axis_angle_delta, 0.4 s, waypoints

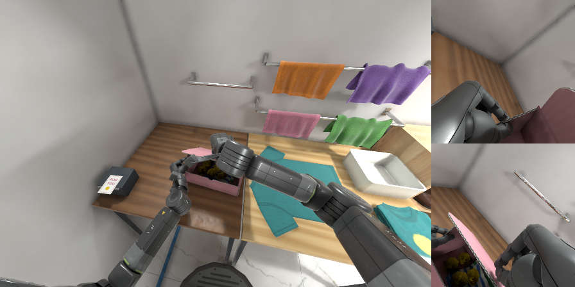R 463 66 1010, 29 10 -95, 90 30 31, 0, tips 13 40 122, 19 49 125, 7 43 68, -10 41 60, -22 40 55. L 526 207 890, 93 -35 -10, -34 -93 12, 0, tips 16 -38 125, 17 -51 126, 6 -45 63, -10 -43 56, -22 -41 51. Base. Head 8 42. Camera 83 13 1425, 72 10 -68, 14 -99 0

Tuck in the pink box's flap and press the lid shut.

right position: 0.0 -0.1 0.0; thumb: 0.2 0.2 0.0; index: 0.0 0.2 0.0; middle: 0.0 0.0 0.0; ring: 0.0 0.0 0.0; little: 0.0 0.0 0.0
left position: 0.1 0.0 0.2; rotation: -0.48 -0.87 0.07 0.3; thumb: 0.3 -1.3 -0.4; index: 0.1 0.9 -0.4; middle: 0.0 0.0 0.0; ring: 0.0 0.0 0.0; little: 0.0 0.0 0.0
base: 0.0 0.0 0.0
